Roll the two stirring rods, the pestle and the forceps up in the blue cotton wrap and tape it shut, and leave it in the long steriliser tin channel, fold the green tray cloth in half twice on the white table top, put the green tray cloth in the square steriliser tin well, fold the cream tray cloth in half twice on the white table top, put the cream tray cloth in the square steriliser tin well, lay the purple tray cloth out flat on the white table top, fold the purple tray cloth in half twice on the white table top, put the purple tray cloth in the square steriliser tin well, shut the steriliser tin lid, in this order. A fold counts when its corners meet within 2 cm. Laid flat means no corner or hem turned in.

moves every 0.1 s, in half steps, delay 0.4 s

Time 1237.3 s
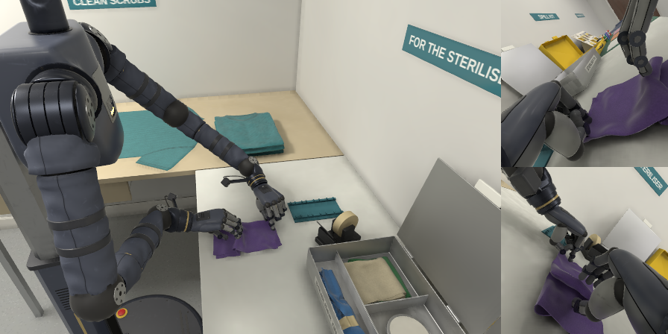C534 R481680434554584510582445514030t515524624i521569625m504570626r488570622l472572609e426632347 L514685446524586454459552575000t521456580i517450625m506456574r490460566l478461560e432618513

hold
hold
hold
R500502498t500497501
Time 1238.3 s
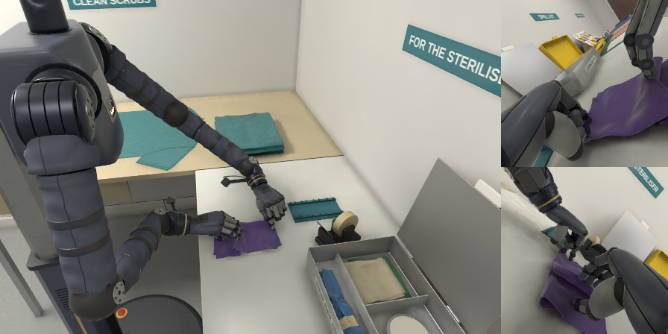C534 R481681433557582510581443514028t515527624i521569625m504570626r488570622l472572609e426633348 L514685446524586454459552575000t521456580i517450625m506456574r490460566l478461560e432618513

R481502496t500494500 L504500500
R483502496t499494501 L504500500
R485502495 L504500500
R486504497t499494501e500498498 L504502502
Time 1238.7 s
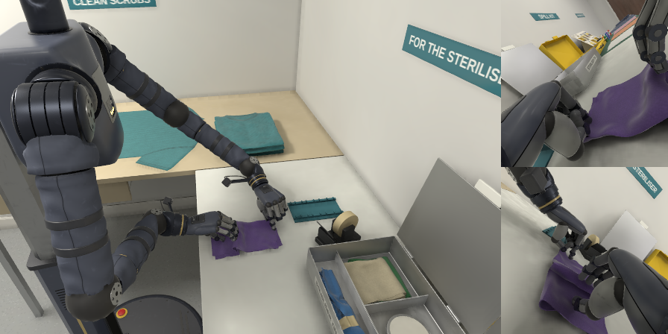C534 R478681433557582510581442514028t516526624i521569625m504570626r488570622l472572609e424633347 L514685446524586454459552575000t521456580i517450625m506456574r490460566l478461560e433617512

R488504497 L504502502
R492504497t500494501
R494504497
R496504498 Li499495501
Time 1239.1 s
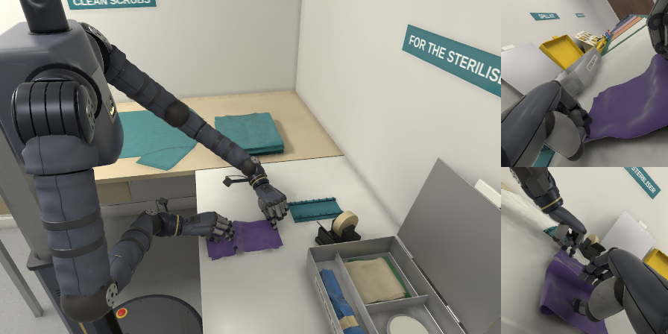C534 R475681432557582510581442514030t515525624i521569625m504570626r488570622l472572609e422632347 L515685446524586454459552575000t521456580i517450625m506456574r490460566l478461560e433617512

hold
hold
R498494498498500504500t500493501 L502490500502500500500
R500484496499498506500 L502480498
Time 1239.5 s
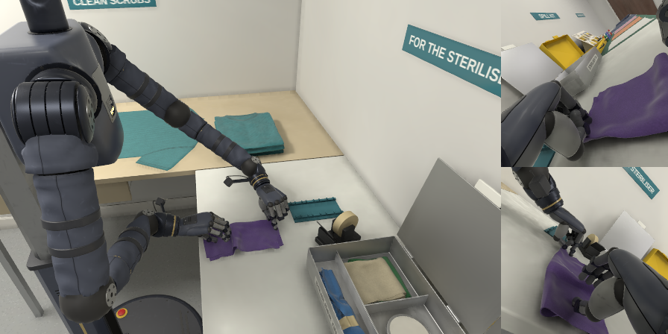C534 R473681432557582510580442514029t515525624i521569625m504570626r488570622l472572609e422632346 L516685446524586454459552575000t521456580i517450625m506456574r490460566l478461560e434617511

R501480490499496506500 L501476490502498502500i500498500
R500482482499494506500t500503500 L500478478504492504500i500501500
R499488474499490506500t500505500 L503484468504488504500i500502500
R499494468498486504500 L502490460504486504500
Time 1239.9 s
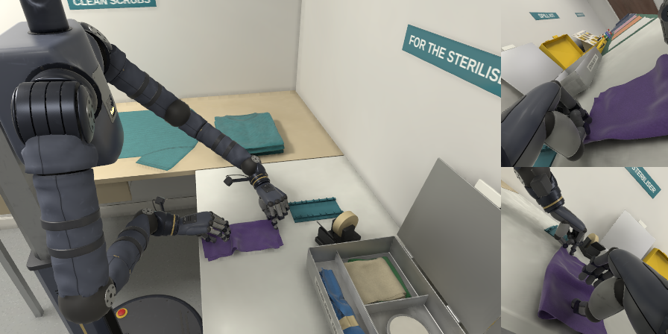C534 R472680432555583510582444514034t515521625i521569625m504570626r488570622l472572609e422632346 L516684446524586455459551576000t521456580i517450625m506456574r490460566l478461560e434617512

R499498468498486504500t500503499 L502494458504486502500
R499500470501486506500 L502498460504488502500
R499504474499488506500 L502502464504488504500
R500506476498490504500 L503504470504488504500
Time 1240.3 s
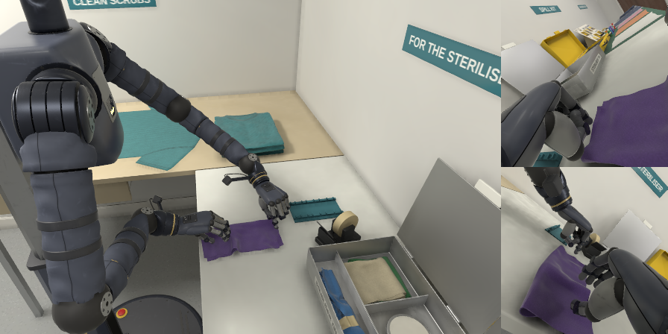C534 R472677428551585512583448520032t515522625i521569625m504570626r488570622l472572609e424629339 L516680441525588459453548574000t521456580i517452625m506456574r490460566l478461560e434614516

R502508480498490504500 L499508472504490504500
R500510480498490504500 L499508474504492502500
R500508482498492504500 L502508476502492502500
R501506486498494502500e516486484 L500506478502494502500
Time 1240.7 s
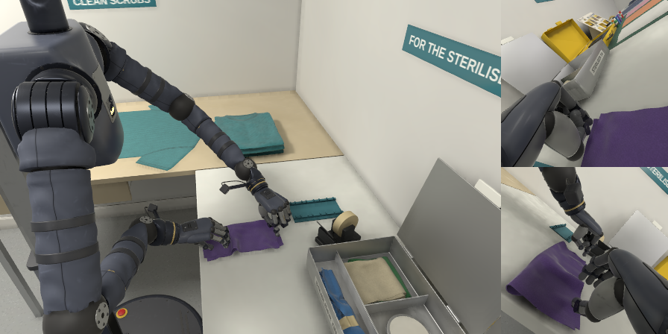C534 R472678421546587516583452529030t515524624i521569625m504570626r488570622l472572609e427623330 L517680433527590465445544571000t521456580i517453624m506456574r490460566l478461560e438612514

R501504492500496502500 L499504488502496502500
hold
R500500500500500500500
hold
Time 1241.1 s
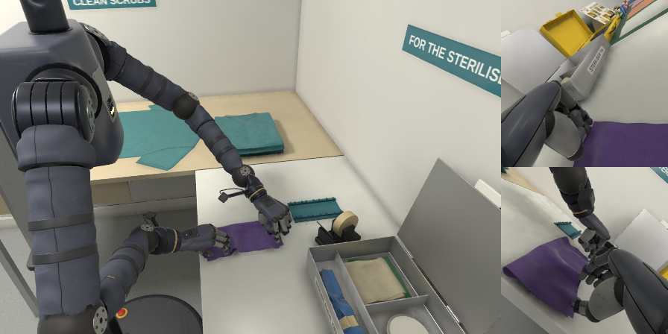C534 R472680417542589518582454535030t515524624i521569625m504570626r488570622l472572609e429619325 L517682427527591468440542568000t521456580i517453624m506456574r490460566l478461560e443609510

hold
hold
R496504496 L500506498
R491508495 L500512496
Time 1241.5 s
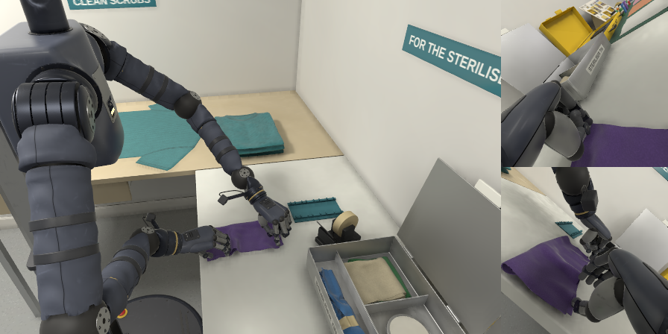C534 R472680417541589519582455536030t515524624i521569625m504570626r488570622l472572609e431618323 L517682426527591469439541568000t521456580i517453624m506456574r490460566l478461560e444608509

R494510497 L500512498
R498508500 L500510500
R500506500 L498508500
R500506500 L500506500
hold
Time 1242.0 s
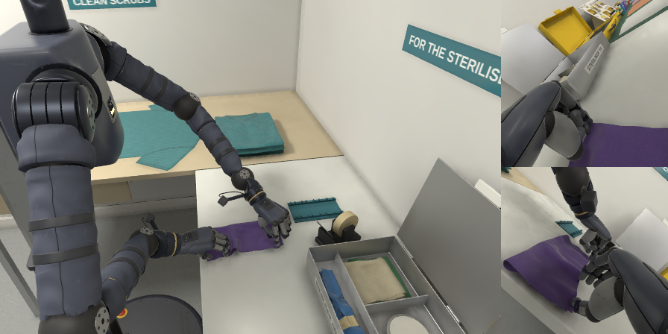C534 R471681416541589518582455536030t515524624i521569625m504570626r488570622l472572609e430618323 L517683426527591469439541568000t521456580i517453624m506456574r490460566l478461560e444609508

Rt500498501
L502502502
L506502501i500498501
Rt500496501 L508502503
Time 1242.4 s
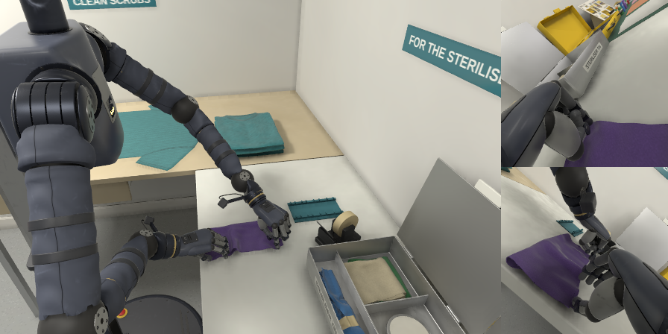C534 R471682416541589519582455536029t515526624i521569625m504570626r488570622l472572609e430618324 L517685426527591469439541568000t521456580i517453624m506456574r490460566l478461560e442611507

R500504500 L506502501
Rt500495501 L506502501
L506502503i499499500
R498504500 L508502503
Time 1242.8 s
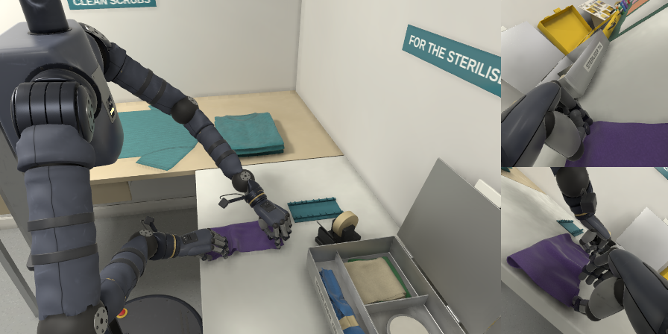C534 R471682416541589519582455536028t515527624i521569625m504570626r488570622l472572609e430618324 L517685426527591469439541568000t521456580i517453624m506456574r490460566l478461560e442611507

Rt500494501 L508502503
L508502503
Rt501493501 L506502501i500501500
L506502501
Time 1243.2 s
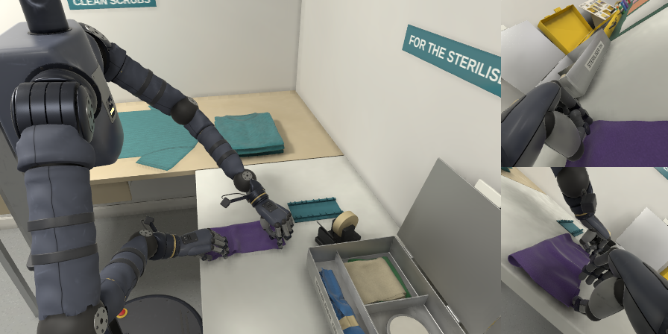C534 R470682416541589519582455536028t515527624i521569625m504570626r488570622l472572609e430618324 L519685426527591469439541568000t521456580i517452625m506456574r490460566l478461560e442612506

R498504498t501492502 L506502503
hold
Rt500492501 Li500499500
Rt500491501 L502502500
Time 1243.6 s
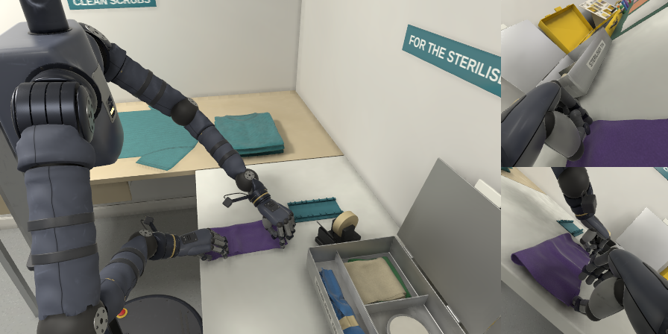C534 R470682416542589519581454536028t515526624i521569625m504570626r488570622l472572609e430618324 L520685427527591469439541568000t521456580i517452625m506456574r490460566l478461560e442612505

hold
Rt500491501
L502502502
Rt500490501 L506502503i499497501
hold
L506502501
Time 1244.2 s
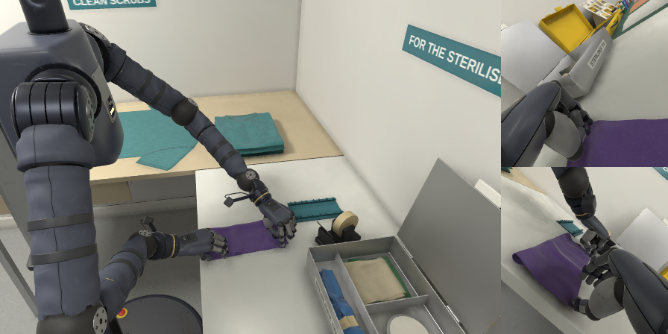C534 R470682416542589519581454536029t515526624i521569625m504570626r488570622l472572609e430618324 L521685427527591469439541568000t521456580i518454624m506456574r490460566l478461560e442612504

Rt500490501 L508502501i499497501
L508502501
L506502503
Rt500490501 L506502503
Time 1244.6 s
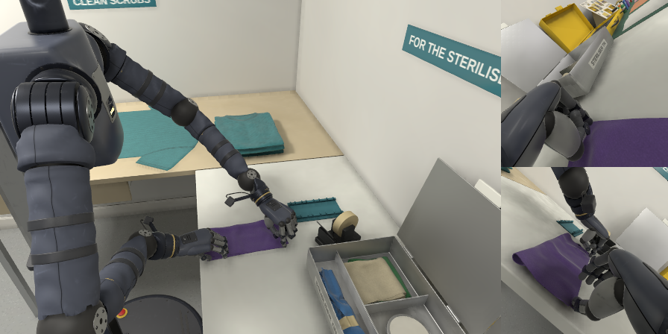C534 R470682416542589519581454536029t515525624i521569625m504570626r488570622l472572609e430618324 L522685428527591469439541568000t521456580i517453624m506456574r490460566l478461560e443612504

L506502503
L506502503
Rt500489500
Li500501500
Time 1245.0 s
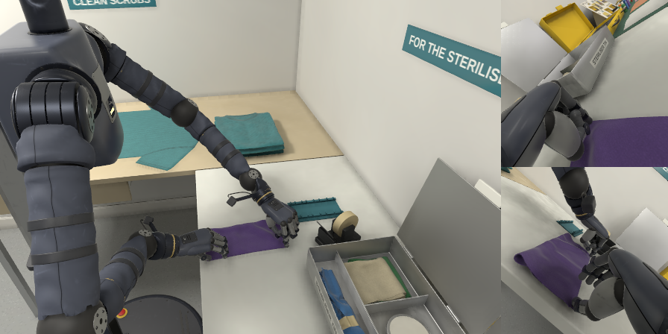C534 R470682416542589519581454536029t515525624i521569625m504570626r488570622l472572609e430618324 L523685428527591469439541568000t521456580i517451625m506456574r490460566l478461560e443612503

hold
Rt500490501
hold
Li500501500
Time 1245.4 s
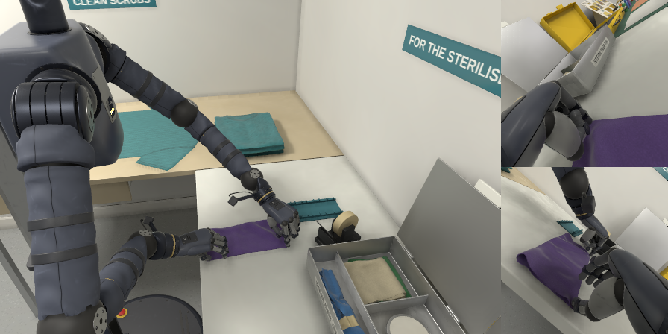C534 R470682416542589519581454536030t515524624i521569625m504570626r488570622l472572609e430618323 L524685428527591469439541568000t521456580i517451625m506456574r490460566l478461560e443612502

Rt500491502
hold
Li500501500
hold
Rt500491501
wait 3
Li500501499
Rt500492501
Li500501500
Li500501500
Li500502500
hold
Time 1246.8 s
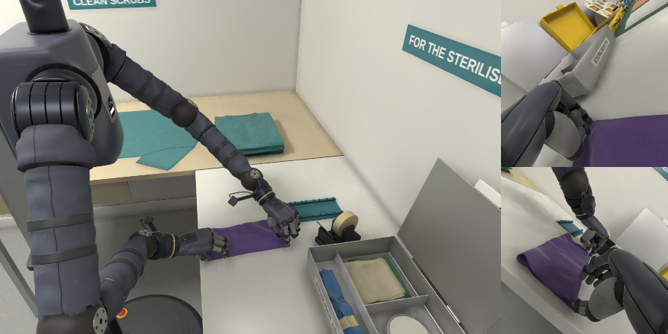C534 R470682416542589519581454536031t515524624i521569625m504570626r488570622l472572609e430618323 L524685428527591469439541568000t521456580i517452625m506456574r490460566l478461560e443612502

hold
hold
hold
Li500499500
